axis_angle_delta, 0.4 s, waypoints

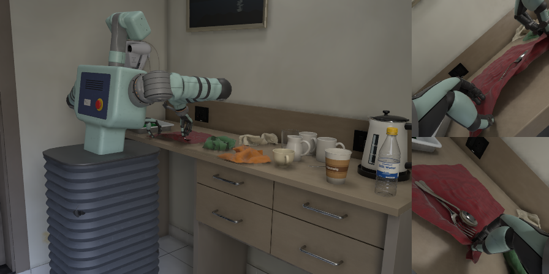R 446 44 888, -17 7 -98, 99 -1 -17, 0, tips 13 35 105, 18 44 106, 4 38 104. L 426 244 862, 34 -14 -93, -94 1 -35, 30, tips 13 -18 104, 18 -61 105, 4 -61 106. Base. Camera -797 -1386 1259, 68 70 -20, 72 -70 2

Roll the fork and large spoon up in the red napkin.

right position: 0.0 0.0 0.0; thumb: 0.2 2.3 -1.0; index: -0.1 -1.6 -0.7; middle: -0.1 -0.4 -0.2
left position: 0.4 0.0 0.0; gripper: 3.0; thumb: 0.0 0.1 0.0; index: 0.0 0.0 0.0; middle: 0.0 0.0 0.0
base: 0.0 0.0 0.0
